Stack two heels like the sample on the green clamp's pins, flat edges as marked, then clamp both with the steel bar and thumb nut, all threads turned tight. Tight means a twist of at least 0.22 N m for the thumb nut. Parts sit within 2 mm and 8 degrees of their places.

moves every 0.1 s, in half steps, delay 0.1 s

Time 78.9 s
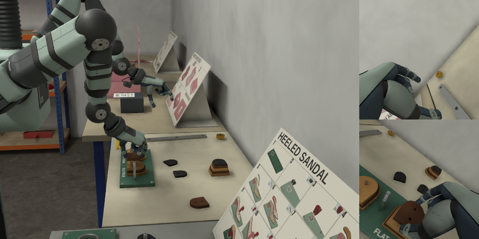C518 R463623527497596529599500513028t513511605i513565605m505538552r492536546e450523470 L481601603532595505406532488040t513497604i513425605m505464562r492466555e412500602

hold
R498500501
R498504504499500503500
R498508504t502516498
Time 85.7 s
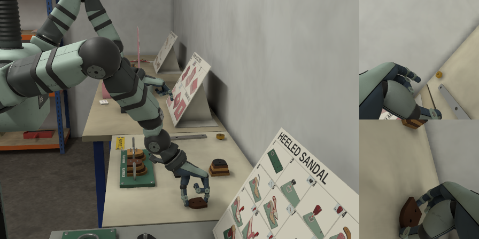C518 R510638485512595470595498533030t511507604i513561605m505537560r492534554e454536458 L481601603532595505406532488040t513497604i513425605m505464562r492466555e413499602

Rr500500498
R498500497t503517499m500500497r500500498
R498478497
R497448499m500500497r500500498
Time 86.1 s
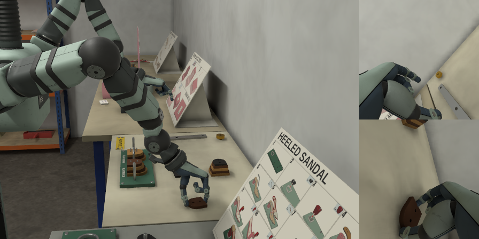C518 R510638485512595470595498533029t512507604i513561605m505537556r492534551e454536458 L481601603532595505406532488040t513497604i513425605m505464562r492466555e413500602

R493412507500494500500
R483394515500484500500t500511499i500491498m500500498r500500498
R469412533500460500500t500507500i500494499m500501499r500501498e454450460
R457446548500438500500r500501499
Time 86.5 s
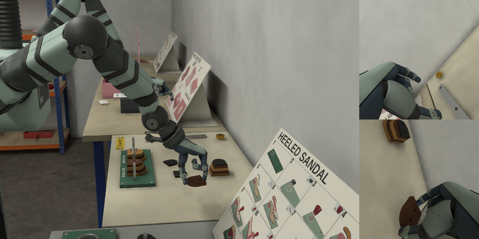C518 R508619487515595472591498541029t512508604i513562605m505537554r492534549e447525454 L481601603532595505406532488040t513497604i513425605m505464562r492466555e412499602

R452476555500426500500t500509500i501492499
R451492558500424500500t500511499i501490498r499501500
R450500559500424500500t500512499i501489498
R448500560500424500500t501514499i502487498r500501499
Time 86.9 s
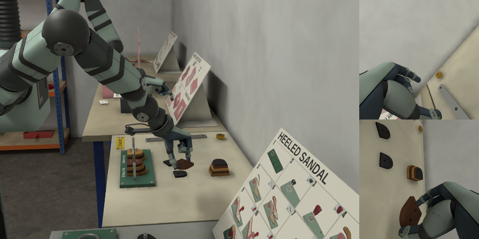C518 R499615499528595483557498582030t512508604i513563605m505537553r491535548e440522445 L481601603532595505406532488040t513497604i513425605m505464562r492466555e412500602

R448500560500424500500t501515498i502486497m500500499r500501499e505514492
R450500559500424500500i502485497
R451500558500424500500
R452498560502424499500t501515499
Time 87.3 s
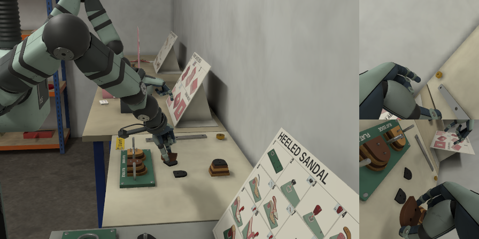C518 R488615513533595500504498600029t512508604i513562605m505538553r491536547e441524444 L481601603532595505406532488040t513497604i513425605m505464562r492466555e412500602

R452500560502424499500
R451500558500424500500
R451500558500424500500
R452500560500426500500
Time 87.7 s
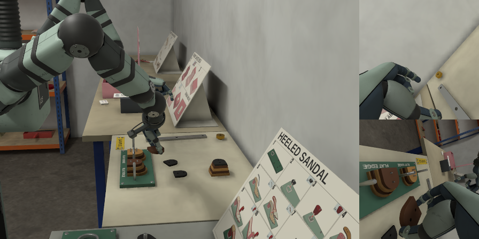C518 R478615526528594519449498586029t512508604i513562605m505537553r491536547e446524452 L481601603532595505406532488040t513497604i513425605m505464562r492466555e412500602

R452500560500426500500
R453498562500424500500
R452500560500424500500
R452502560500426500500
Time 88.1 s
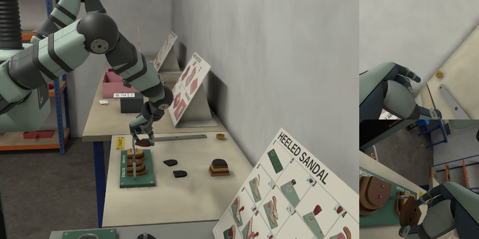C518 R468615539513594531411498545029t512508604i513562605m505537553r491536547e451524469 L481601603532595505406532488040t513497604i513425605m505464562r492466555e412500602

R454508559500428500500
R458518554500434500500
R471532537500454500500
R484538519500476500500
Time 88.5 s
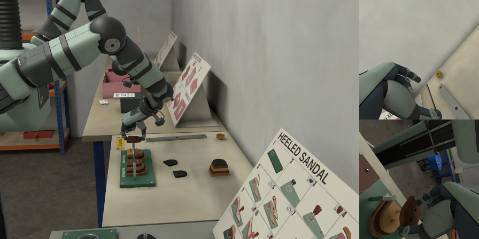C518 R458618552496594533400498496029t512508604i513562605m505537553r491536547e452528491 L481601603532595505406532488040t513497604i513425605m505464562r492466555e412500602

R493526504t501513499i501488498
Rt500508500i500492499
Rt500507500i500493499m500500501
Rr500500501
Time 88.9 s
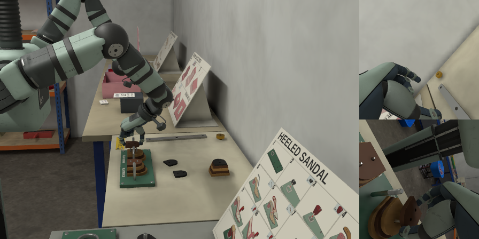C518 R457623553494594533401498490030t512508604i513563606m505537553r491536547e453532497 L481601603532595505406532488040t513497604i513425605m505464562r492466555e412500602

hold
Rt500510499i501491498
Rt500511499i501489498
R500498496t501513499i502488498r500500499
Rt501514499i502487498m500500499
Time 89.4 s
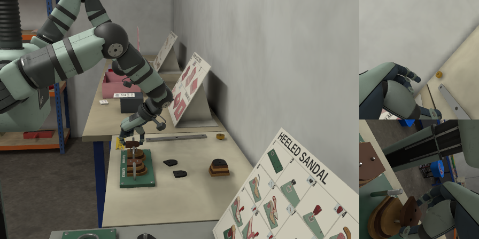C518 R457623553494594533401498490030t511508604i512562605m505537553r491536548e453532497 L481601603532595505406532488040t513497604i513425605m505464562r492466555e412500602

Rt501516499i502485497
hold
Rt501513499i501488498
R500502500502498499500t500507500i500494499
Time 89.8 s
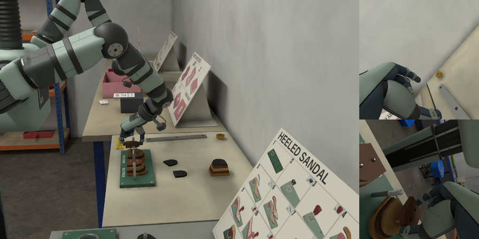C518 R457623553494594533401498490029t511508605i513562606m505537553r491536547e453532497 L481601603532595505406532488040t513497604i513425605m505464562r492466555e412500602

R501508502m500500501r500500501
R499512503503498501500i500493499
R498514501t501509499i501491498
R499512498t501510499i501490498
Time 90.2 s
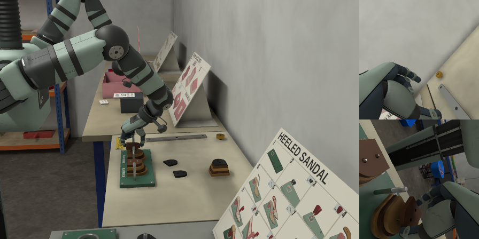C518 R457625554494594534401498489030t511507605i513563606m505537553r491536548e453533498 L481601603532595505406532488040t513497604i513425605m505464562r492466555e412500602

R498514497t501512499i501489498r500500499
R498518497t502513499i501487498
R498518497t503515499i502486497m500500499
R501512497t503515499i502486497
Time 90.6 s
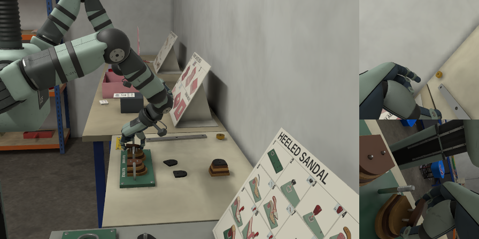C518 R457628554494594535401498489022t511513604i513557605m505537553r491536547e454535499 L481601603532595505406532488040t513497604i513425605m505464562r492466555e412500602

Rt502508499i501494499
R496504498t502508499i500494499
Rt503509499i501492499
Rt503510498i501492497
Rt502505499i501496499
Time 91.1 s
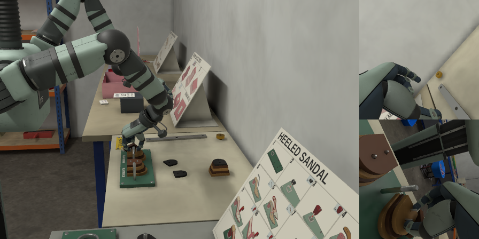C518 R458628554494594535401498488013t511519604i514551604m505537552r491536547e454536499 L481601603532595505406532488040t513497604i513425605m505464562r492466555e412500602

Rt500499500i500501500
R496502498
Rt500498500i500502500
Ri500502500
Rt500498500i500503500
R500488496500504500500t501498500 L488506488497504499500t500499500
R503464489498512501500e502480468 L475518471492512495500
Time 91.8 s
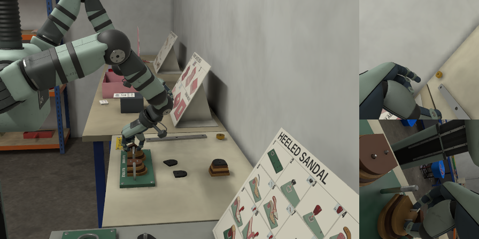C518 R457628553494594535401498489016t510517603i514553603m505537552r491536547e454536499 L481601603532595505406532488040t513497604i513425605m505464562r492466555e412500602

R511450477497530502500i500502500m500500501 L459530452488520491500
R518458461494550506500i499505501m500499505r500499504 L447538441481526488500
R523466453495562508500t501501501i499506502 L443544434478530488500
R527474448495568508500i499506501m500500505r500499504 L442548432477532489500e494654659
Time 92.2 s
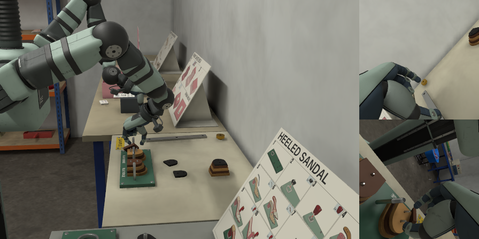C518 R461620547501595532401495516019t511516603i513557604m505537555r491535549e454530488 L472608592537592489407537499039t513496604i513425605m505464562r492466555e414507618

R530478446495572510500m500500505r500499505 L441548431475532490500e489676627
R530480442496578512500t501501500i500502500m500500505 L438550426475534490500
R531480436498582513500t501500500r500499503 L436552422473536491500
R535480434503584512500r500500502 L444544431476530491500
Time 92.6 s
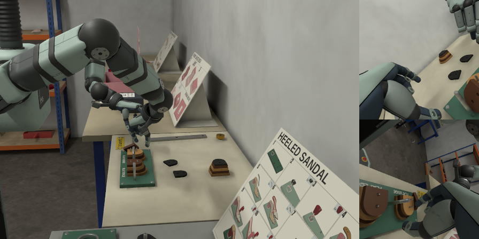C518 R468615536510596526426490566020t512517604i513562605m505536561r491534554e452527466 L460619576537585463411544514039t513496604i513425605m505464562r492466555e412541645

R535480434503586512500 L456534447480522494500
R534480437505584511500 L473520467488514496500
R534480437506584510500e452508414 L489508486
R534478437508584509500e450512423
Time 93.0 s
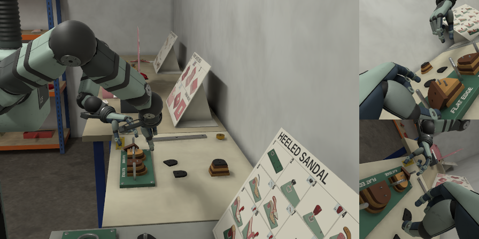C518 R476611522516597520481483597020t512517604i513562605m505536562r491534556e443527444 L452624566534579449416550520039t513496604i513425605m505464562r492466555e414560646

R534478437510584508500e450510434
R535480439511584507500e454508448
R535480439510584505500e460504461
R535480439511586503500
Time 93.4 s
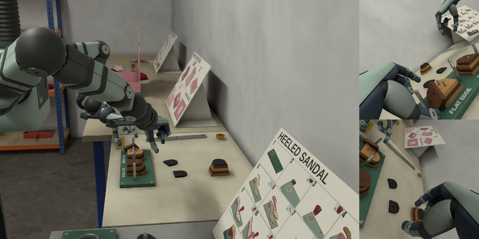C518 R484607508521597516542477588020t512517604i513562605m505536562r491534556e432529429 L452625565534579448416550520039t513496604i513425605m505464562r492466555e415560646

R533478440512586500500
R533480440512584500500
R533480442511582498500
R527482453509568495500
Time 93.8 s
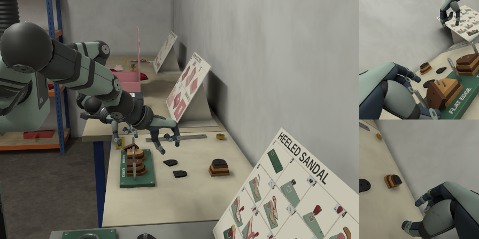C518 R492603495528596509586471543020t512517604i513562605m505536562r491534556e427527426 L452624565534579448416550520039t513496604i513425605m505464562r492466555e415560646

R520486467506550494500
R512492481502530496500
hold
R499498498
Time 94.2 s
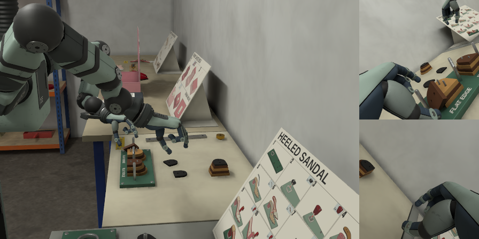C518 R496600489533595503594467513020t512517604i513562605m505536562r491534556e430519435 L452625566534579448416550520039t513496604i513425605m505464562r492466555e415560646

hold
hold
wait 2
R496502500 L499498498500502500500
hold
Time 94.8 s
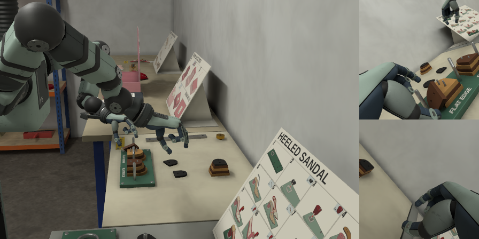C518 R496600488532595503594467513020t512517604i513562605m505536562r491534556e430518436 L452625566534579448416550520039t513496604i513425605m505464562r492466555e415560646

L497500499500500500500
R498498501 L497500499
hold
L500500496500498500500
